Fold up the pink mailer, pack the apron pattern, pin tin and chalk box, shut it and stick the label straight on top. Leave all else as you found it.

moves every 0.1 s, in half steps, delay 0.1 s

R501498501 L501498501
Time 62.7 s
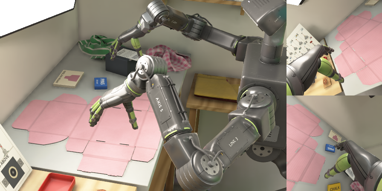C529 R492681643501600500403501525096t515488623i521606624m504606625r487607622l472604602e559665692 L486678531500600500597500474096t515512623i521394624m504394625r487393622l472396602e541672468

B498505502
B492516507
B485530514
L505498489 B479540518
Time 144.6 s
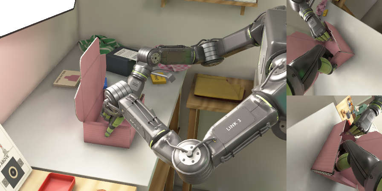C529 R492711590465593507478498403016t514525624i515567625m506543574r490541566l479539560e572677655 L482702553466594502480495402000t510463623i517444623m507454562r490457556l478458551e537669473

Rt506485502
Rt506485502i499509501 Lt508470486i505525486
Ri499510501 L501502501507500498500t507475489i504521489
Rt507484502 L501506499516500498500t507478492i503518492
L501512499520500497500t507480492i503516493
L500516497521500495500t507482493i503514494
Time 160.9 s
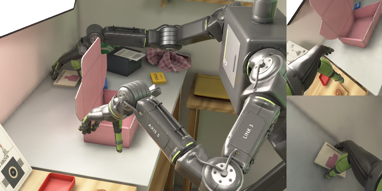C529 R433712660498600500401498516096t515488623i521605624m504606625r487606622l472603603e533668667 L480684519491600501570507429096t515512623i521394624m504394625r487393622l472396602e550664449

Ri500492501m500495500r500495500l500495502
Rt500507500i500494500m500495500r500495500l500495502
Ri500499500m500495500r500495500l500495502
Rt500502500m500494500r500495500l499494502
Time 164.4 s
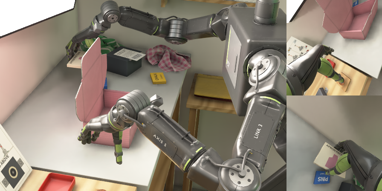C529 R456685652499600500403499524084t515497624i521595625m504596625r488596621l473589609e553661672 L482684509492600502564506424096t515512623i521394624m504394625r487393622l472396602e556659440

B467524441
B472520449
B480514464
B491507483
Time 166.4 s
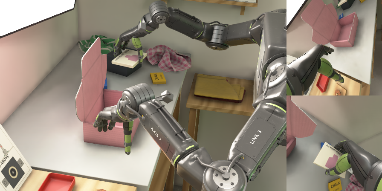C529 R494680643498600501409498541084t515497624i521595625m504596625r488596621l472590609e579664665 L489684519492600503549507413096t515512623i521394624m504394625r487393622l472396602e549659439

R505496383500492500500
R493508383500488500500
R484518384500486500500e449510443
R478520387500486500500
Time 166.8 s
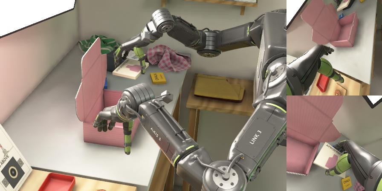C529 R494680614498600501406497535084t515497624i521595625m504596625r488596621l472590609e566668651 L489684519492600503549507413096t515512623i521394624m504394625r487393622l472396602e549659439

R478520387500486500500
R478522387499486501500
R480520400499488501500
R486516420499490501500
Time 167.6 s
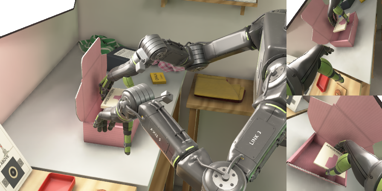C529 R486688577497600501402497520084t515497624i521595625m504596625r488596621l472591609e553669631 L489684518492600503549507413096t515512623i521394624m504394625r487393622l472396602e549659439

R503498500500500500500
R503496503
R503498503
R499522501
R494550500500498500500
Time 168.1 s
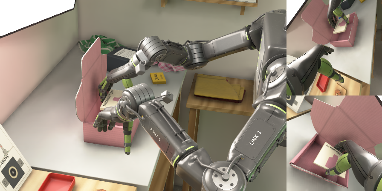C529 R486688577497600501402497520084t515497624i521595625m504596625r488596621l472591609e554670631 L489684519492600503549507413096t515512623i521394624m504394625r487393622l472396602e549659439

R494566500
R499568501
R501560501
R501550501
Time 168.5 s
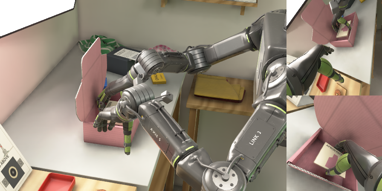C529 R485701576497600501402497519084t515497624i521595625m504596625r488596621l472591609e557674630 L489684519492600503549507413096t515512623i521394624m504394625r487393622l472396602e549659439

R501536501
R501526501
R504516501
hold
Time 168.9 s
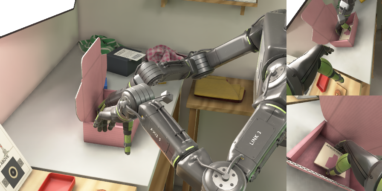C529 R485711576497600501402497519084t515496624i521595625m504596625r488596621l472591609e560678630 L489684519492600503549507413096t515512623i521394624m504394625r487393622l472396602e549659439

hold
R501498501
hold
hold
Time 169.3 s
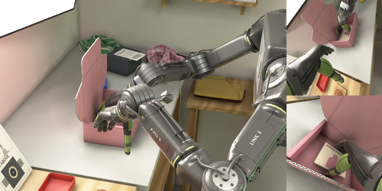C529 R485711576497600501402497519084t515497624i521595625m504596625r488596621l472591609e559678630 L489684519492600503549507413096t515512623i521394624m504394625r487393622l472396602e549659439

hold
Rt500522501i500488501m500493500
Rt500510501i500494501m500497500r500498500l500501500
Rt500499500i500501500m500501500r500501500
Rt500498500i500502500m500502500r500503500l500502499
Rt500496500i500504500m500504500r500504500l500504499
Rt500495500i500504501m500507500r500506500l500511495
Ri500504500m500505500
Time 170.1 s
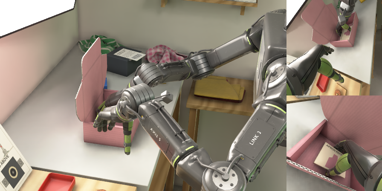C529 R485711576497600501402497519092t515492624i521599625m504599625r487600621l472595607e560678630 L489684519492600503549507413096t515512623i521394624m504394625r487393622l472396602e549659439

Rt500497499i500503500
Rt500499500
Rt500501500
Rt500502501
R503468500
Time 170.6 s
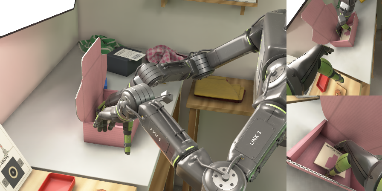C529 R485711576497600501402497519096t515490623i521603625m504603625r487603621l472602603e560678630 L489684519492600503549507413096t515512623i521394624m504394625r487393622l472396602e549659439

R504424501
R509396511500498500500
R516396529500496500500
R527420559500496500500e504470551
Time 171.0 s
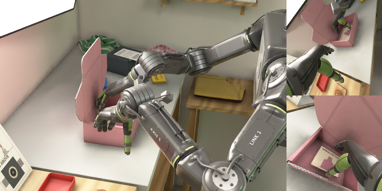C529 R486697577497600501402497519096t515491624i521603625m504603625r487603621l472602603e557674631 L489684518492600503549507413096t515512623i521394624m504394625r487393622l472396602e549659439

R539456590500494500500e531484577
R546480605499492499500e554494588
R547490607499492499500e565496588
R546492608501492499500
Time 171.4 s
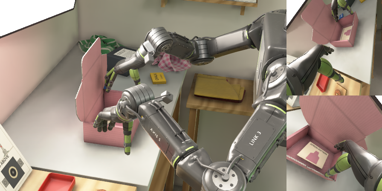C529 R494686597497600500401497513096t515491624i521603625m504603625r487603621l472602603e566670651 L489684519492600503549507413096t515512623i521394624m504394625r487393622l472396602e549659439

R546492608501492499500
R532494605500492500500
R509500606499494499500
R475508601500494497500
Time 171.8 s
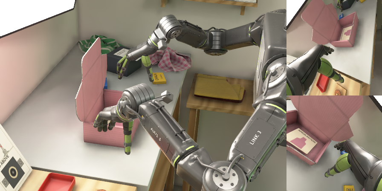C529 R501685620497600500400497507096t515491624i521603625m504603625r487603621l472602603e582667666 L489684519492600503549507413096t515512623i521394624m504394625r487393622l472396602e549659439

R439514586501492499500
R417518572500492500500
R411520567500492500500
R419518558500494500500
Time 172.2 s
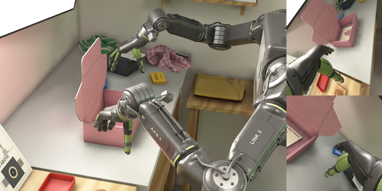C529 R487689638499600500400499502096t515491624i521603625m504603625r487603621l472602603e579664665 L489684519492600503549507413096t515512623i521394624m504394625r487393622l472396602e549659439

R433516549501496501500
R448512539501496501500
R461508529501496501500
R476504516
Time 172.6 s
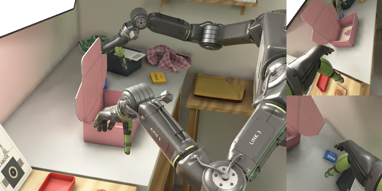C529 R474692649499600500400499498096t515491624i521603625m504603625r487603621l472602603e571662660 L489684519492600503549507413096t515512623i521394624m504394625r487393622l472396602e549659439

hold
R500498500
hold
Rt500501500i500499500m500498500r500498500l500499500
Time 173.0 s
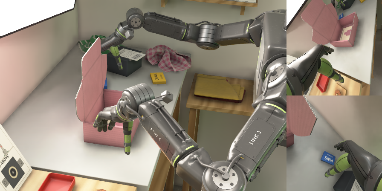C529 R471693650499600500400499497096t515491624i521603625m504603625r487603621l472602603e570661660 L489684519492600503549507413096t515512623i521394624m504394625r487393622l472396602e549659439

R493512502499498501500t500511500i500488500m500488500r500489500l500491504
R482534505499494501500t500507502i500496501m500498501r500494500l500495502
R479548507500492500500t500504500i500496500m500496500r500496500l500501500
R482552505500494500500t500502500i500497500m500495500r500496500l500497502
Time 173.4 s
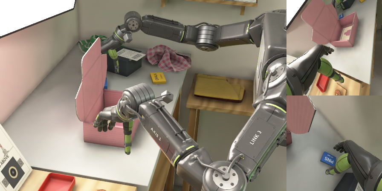C529 R468699651498600500400498494084t515498625i521597626m504598626r487596621l472598606e568663657 L489684519492600503549507413096t515512623i521394624m504394625r487393622l472396602e549659439

R489550503500496500500t500500499i500498499m500496499r500496500
R497544503t500502499i500498499m500496500l500498501
R500532500t500502500i500498500l500499501
R501522501t500505500i500497500m500497500
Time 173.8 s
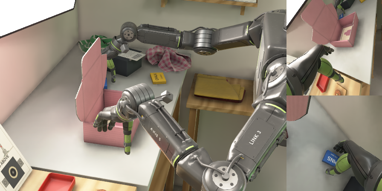C529 R466709652499600499400499492076t515501624i521592625m504592625r488592621l472595607e566665654 L489684519492600503549507413096t515512623i521394624m504394625r487393622l472396602e549659439

R503514500t500513501i500492501m500496500
Rt500504500i500497500m500499500
Rt500497499i500502500m500502500
Rt500493499
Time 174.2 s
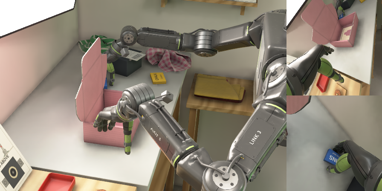C529 R466711652499600500400499492068t515506625i521588626m504590625r488592621l472593608e566666654 L489684519492600503549507413096t515512623i521394624m504394625r487393622l472396602e549659439

Rt500496500
hold
Rt500505500i500496500m500495500r500495500l500491502
R501500501t500504500
Rt500504500i500496500m500495500r500495500l500492501
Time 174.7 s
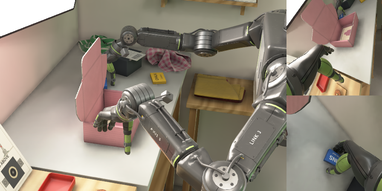C529 R466711651498600500400498492072t515503625i521590626m504590625r488591621l472591608e566666654 L489684519492600503549507413096t515512623i521394624m504394625r487393622l472396602e549659439

Rt500504500i500496500m500495500r500495500l500496500
Ri500496500m500495500r500495500l500496500
R501500499t500504500i500496500m500495500r500495500l500496500
Rt500505500i500496500m500495500r500495500l500496500
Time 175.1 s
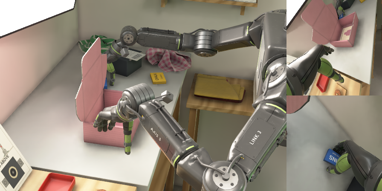C529 R466712652499600500400499492061t515507624i521584626m504582625r488583621l472581609e566666654 L489684519492600503549507413096t515512623i521394624m504394625r487393622l472396602e549659439

Ri500495500m500495500r500495500l500496500
Rt500505500i500495500m500495500r500495500l500496500
Rt500505500i500495500m500495500r500495500l500496500
Rt500506500i500494500m500495500r500495500l500496500
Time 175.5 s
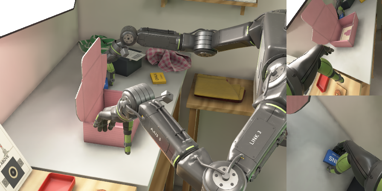C529 R466712652499600500400499492053t515510624i521578626m504576625r488577622l472576609e566666653 L489684519492600503549507413096t515512623i521394624m504394625r487393622l472396602e549659439

Ri500494500m500495500r500495500l500496500
Rt500501500i500494500m500499500r500495500l500495500
Rt500502500i500499500r500499500
Rt501511499i500496499m500498499r500499500
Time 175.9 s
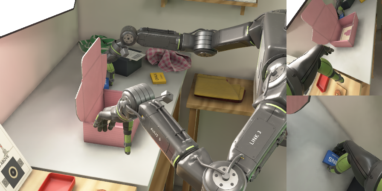C529 R466712652499600500400499492048t515510624i521572626m504573625r487572622l472569609e566666653 L489684519492600503549507413096t515512623i521394624m504394625r487393622l472396602e549659439

Rt501520498i500492498m500495499r500498499
Rt502525496i500489497m500494498r500497499
R501496501
R501482501t501525496i499488497m500493498l501499500
